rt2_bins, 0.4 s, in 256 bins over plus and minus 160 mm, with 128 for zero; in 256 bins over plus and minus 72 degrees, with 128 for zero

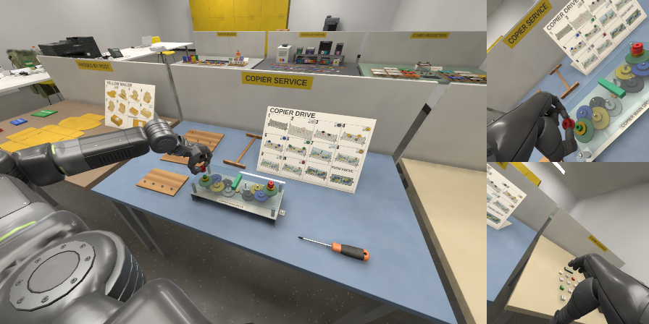R 405 -411 223, 42 2 -91, 91 5 42, 96, tips 15 -12 123, 21 106 124, 4 106 125, -13 107 122, -28 104 102. L 376 477 145, 0 0 -100, -99 -11 0, 9, tips 17 -30 107, 18 -62 108, 7 -45 63, -11 -43 56, -22 -42 51. Base. Head 37 38. Camera 80 52 589, 60 47 -64, 60 -80 -3

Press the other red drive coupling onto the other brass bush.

0 128 128 128 128 128 128 0 128 128 128 128 128 128 128 128 128 128 128 128 128 128 128 129 126 114 125 145 128 255 129 123 125 130 133 126 128 128 128 128 128 128 128 128 128 128 128 128 128 128
